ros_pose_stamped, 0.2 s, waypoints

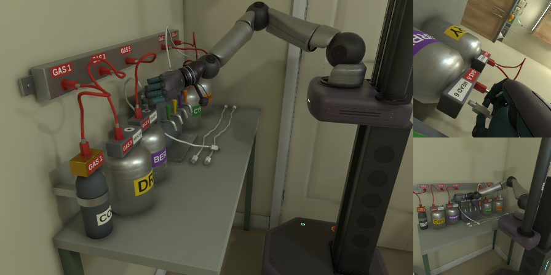R 641 299 242, 94 25 -24, -26 96 -4, 2, tips 19 36 106, 18 62 107, 7 45 63, -10 43 56, -22 42 51. Base. Camera 250 1084 508, 22 -88 -41, -97 -24 0
pose: {position: {x: 0.6409, y: 0.2990, z: 0.2424}, orientation: {x: -0.115, y: 0.778, z: 0.068, w: 0.615}}
gripper: {position: 0.0022}
thumb: {thumb_x: 0.0189, thumb_y: 0.0360, thumb_z: 0.1060}
index: {index_x: 0.0180, index_y: 0.0616, index_z: 0.1070}
middle: {middle_x: 0.0065, middle_y: 0.0448, middle_z: 0.0625}
ring: {ring_x: -0.0103, ring_y: 0.0432, ring_z: 0.0559}
little: {little_x: -0.0219, little_y: 0.0421, little_z: 0.0507}
base: {forward: 0.0000, left: 0.0000, turn_left: 0.000}

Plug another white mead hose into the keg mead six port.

pose: {position: {x: 0.6422, y: 0.3012, z: 0.2414}, orientation: {x: -0.115, y: 0.777, z: 0.067, w: 0.615}}
gripper: {position: 0.0000}
thumb: {thumb_x: 0.0192, thumb_y: 0.0460, thumb_z: 0.1009}
index: {index_x: 0.0190, index_y: 0.0525, index_z: 0.1029}
middle: {middle_x: 0.0065, middle_y: 0.0448, middle_z: 0.0626}
ring: {ring_x: -0.0104, ring_y: 0.0433, ring_z: 0.0557}
little: {little_x: -0.0215, little_y: 0.0420, little_z: 0.0508}
base: {forward: -0.0001, left: -0.0001, turn_left: 0.000}
